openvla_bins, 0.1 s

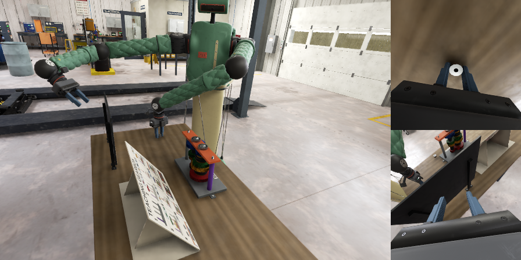R -542 -135 1000, 70 69 19, -17 42 -89, 49. L -232 34 1342, -6 90 43, 69 -28 67, 29. Base. Camera 1395, 6 -90 -43

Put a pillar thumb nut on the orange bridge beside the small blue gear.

128 128 128 128 128 128 114 130 121 123 128 128 128 38 128 128 128
